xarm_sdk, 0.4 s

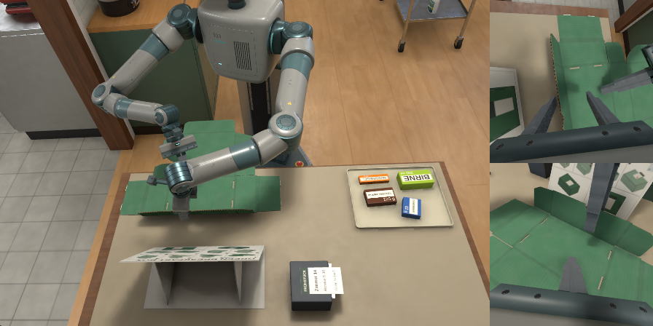R 598 22 26, 46 47 -75, 72 -70 0, 0. L 711 71 65, -17 -26 -95, -89 -37 26, 75. Base. Camera 1229 644 1138, -54 -33 -77, -41 91 -10
right.set_servo_cartesian([597.9, 21.8, 25.6, 179.8, -41.2, 46.0])
right.set_gripper_position(0)
left.set_servo_cartesian([710.5, 71.3, 65.4, 164.7, -9.7, -64.8])
left.set_gripper_position(499)
base.move(0.0, 0.0, 0.0)

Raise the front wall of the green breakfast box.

right.set_servo_cartesian([597.6, 22.4, 15.0, 180.1, -40.2, 45.8])
right.set_gripper_position(1)
left.set_servo_cartesian([721.9, 75.9, 51.7, 165.8, -9.7, -64.9])
base.move(0.2, 0.1, 0.0)
